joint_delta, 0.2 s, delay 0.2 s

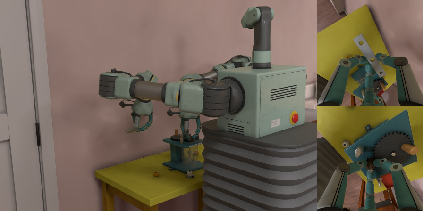R joints 97 24 -106 104 -114 91 -68, 474 -81 152, 0 0 -100, 49 -87 0, 18, tips 0 -16 147, 16 9 147, -15 9 147. L joints 96 32 -98 102 -132 88 47, 584 120 208, 37 -7 -93, 93 0 37, 17, tips 0 23 147, 10 -9 145, -10 -9 144. Torso joints 397. Base. Camera -829 1146 661, 76 -62 -20, -63 -77 -3

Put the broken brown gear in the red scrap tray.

R500500500500500500500483t500507497i491495496m510494495 L500500500500500500500485t500490496i495506497m505506497 B500500500
